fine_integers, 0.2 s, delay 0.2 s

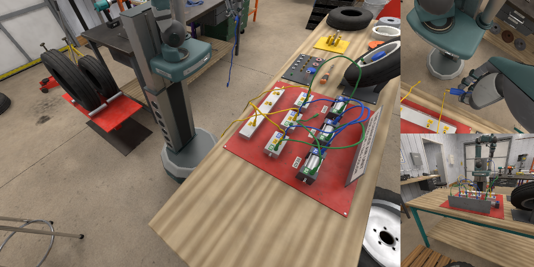R 272 202 1266, 51 -22 -83, -84 9 -54, 0, tips 12 38 124, 25 56 126, 4 49 124. Base. Camera 737 -576 1570, -45 44 -78, 77 63 -8
27190,20196,126614,-18082,21188,-7579,0,1241,3764,12363,2455,5605,12596,385,4880,12378,0,0,0

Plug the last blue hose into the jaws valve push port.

27496,21475,125020,-17188,20889,-7209,0,1823,6273,11323,2099,4241,12057,491,3934,11834,-4,0,0
